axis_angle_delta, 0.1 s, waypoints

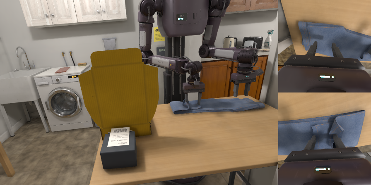R 319 -29 35, 0 0 -100, -17 -98 0, 60. L 364 228 75, 0 0 -100, -1 -100 0, 50. Base. Camera 1115 -391 436, -93 7 -35, 10 99 -8

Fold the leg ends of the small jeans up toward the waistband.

right position: 0.1 0.8 0.0; rotation: 0.69 0.73 0.00 0.3
left position: 0.0 0.0 0.0; rotation: -0.32 0.94 -0.09 0.8
base: 0.0 0.0 0.0
